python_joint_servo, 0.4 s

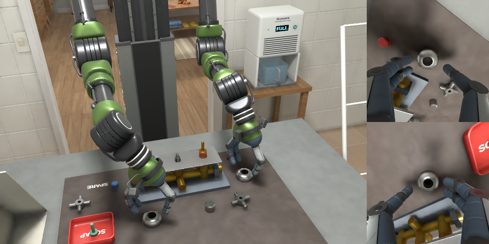R joints -6 36 49 37 -67 111, 702 -99 61, 0 0 -100, -42 -91 0, 57, tips 0 -38 145, 12 37 147, -12 37 146. L joints -7 11 87 -22 -64 -145, 600 195 60, 0 -1 -100, 91 42 0, 58, tips 0 38 145, 12 -37 147, -12 -37 147. Torso joints 790. Base. Camera 1346 -131 693, -84 17 -51, 22 98 -4
right.servo_j([-0.097, 0.636, 0.850, 0.647, -1.165, 1.938])
right.gripper.move(0.057)
right.move_thumb(0.000, -0.038, 0.145)
right.move_index(0.012, 0.037, 0.147)
right.move_middle(-0.012, 0.037, 0.146)
left.servo_j([-0.120, 0.200, 1.517, -0.380, -1.123, -2.525])
left.gripper.move(0.058)
left.move_thumb(0.000, 0.038, 0.145)
left.move_index(0.012, -0.037, 0.147)
left.move_middle(-0.012, -0.037, 0.147)
torso.move(0.790)
base.move(0.000, 0.000, 0.000)

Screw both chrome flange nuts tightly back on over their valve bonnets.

right.servo_j([-0.096, 0.657, 0.748, 0.670, -1.102, 1.883])
right.gripper.move(0.058)
left.servo_j([-0.126, 0.198, 1.461, -0.402, -1.072, -2.496])
left.move_index(0.012, -0.036, 0.147)
left.move_middle(-0.012, -0.036, 0.147)
